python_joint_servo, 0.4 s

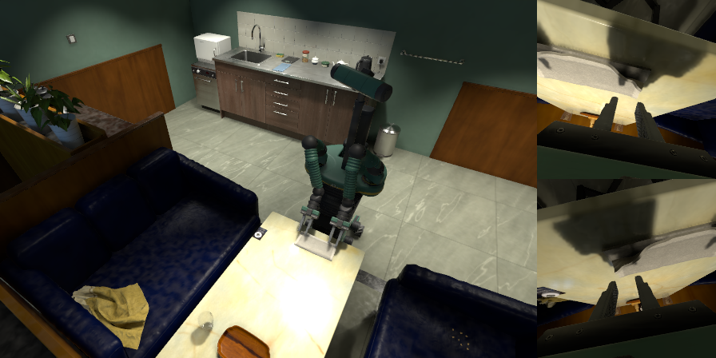R joints -1 45 26 122 -144 46 149, 594 -42 762, 79 3 -61, -4 100 0, 34. L joints -28 41 -19 130 8 -40 14, 584 149 763, 80 4 -60, -5 100 0, 34. Torso joints 500. Base. Camera 1658 348 2131, -65 -39 -65, -52 86 0
right.servo_j([-0.017, 0.791, 0.461, 2.125, -2.520, 0.811, 2.597])
right.gripper.move(0.034)
left.servo_j([-0.490, 0.715, -0.332, 2.263, 0.144, -0.695, 0.239])
left.gripper.move(0.034)
torso.move(0.500)
base.move(0.000, 0.000, 0.000)

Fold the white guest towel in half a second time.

right.servo_j([-0.113, 0.574, 0.321, 2.019, -1.867, 0.380, 2.050])
left.servo_j([-0.399, 0.505, -0.298, 2.156, -0.002, -0.192, 0.227])
